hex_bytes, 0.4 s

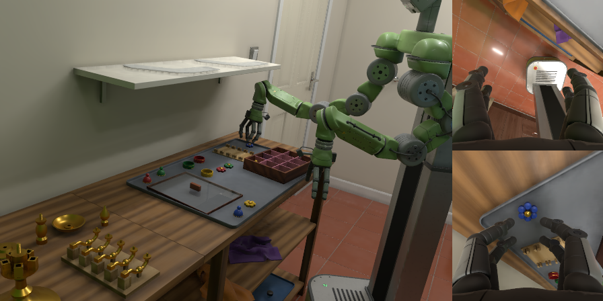R 174 604 1975, -19 97 -12, 52 -1 -85, 41, tips 18 -29 147, 18 28 147, -18 29 146, -18 -29 147. L 384 571 1353, 0 100 0, 4 0 100, 126, tips 18 74 147, 18 -74 147, -18 -74 147, -18 74 147. Base. Camera 657, 4 33 94, 99 -11 0

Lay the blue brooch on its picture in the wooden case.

84380993B81780F82BBE78008427FD8007AF7FF8007C57F7800843800800800800800800800000800800800800800800800800800800800800800800800
